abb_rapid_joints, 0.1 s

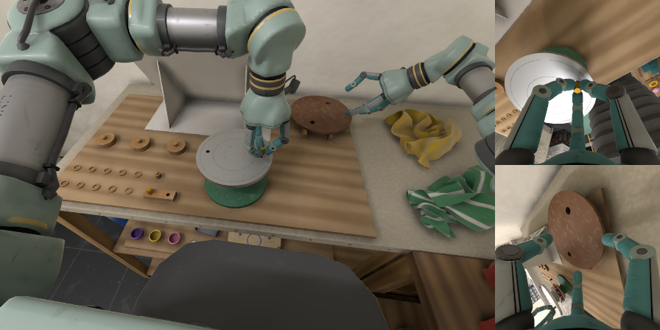R joints 84 29 -73 33 -92 90 -64, 719 -237 961, 26 63 -73, -73 -37 -58, 84, tips 0 -50 146, 43 25 146, -43 25 146. L joints 105 18 -92 103 -111 108 -45, 445 25 1006, 0 0 -100, -9 -100 0, 9, tips 0 13 146, 11 -6 147, -11 -6 146. Torso joints 327. Base. Head 8 50. Camera 103 10 1357, 63 9 -77, 14 -99 0
T_ROB_R: MoveAbsJ [84.3,29.1,-72.6,32.9,-91.9,90.3,-63.7], vmax, fine, tool0;
T_ROB_R: g_MoveTo 83.9;
T_ROB_R: Set_thumb [0.0,-50.3,146.4];
T_ROB_R: Set_index [42.9,24.9,146.0];
T_ROB_R: Set_middle [-43.3,24.9,146.4];
T_ROB_L: MoveAbsJ [104.7,17.8,-92.2,103.1,-110.5,108.3,-44.7], vmax, fine, tool0;
T_ROB_L: g_MoveTo 9.3;
T_ROB_L: Set_thumb [0.0,12.6,146.5];
T_ROB_L: Set_index [11.0,-5.8,146.8];
T_ROB_L: Set_middle [-11.4,-6.2,146.4];
Set_torso [327.3];
Set_base [0.0,0.0,0.0];
Set_head [8.0,50.1];

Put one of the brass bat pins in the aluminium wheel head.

T_ROB_R: g_MoveTo 84.4;
T_ROB_R: Set_thumb [0.0,-50.5,146.4];
T_ROB_R: Set_index [42.6,24.7,146.1];
T_ROB_R: Set_middle [-43.6,25.0,146.4];
T_ROB_L: MoveAbsJ [104.7,17.8,-92.2,103.1,-110.6,108.2,-44.7], vmax, fine, tool0;
T_ROB_L: g_MoveTo 0.0;
T_ROB_L: Set_thumb [0.0,6.3,143.2];
T_ROB_L: Set_index [2.7,-0.1,141.8];
T_ROB_L: Set_middle [-3.0,-1.7,141.6];
Set_base [0.0,-0.1,0.0];
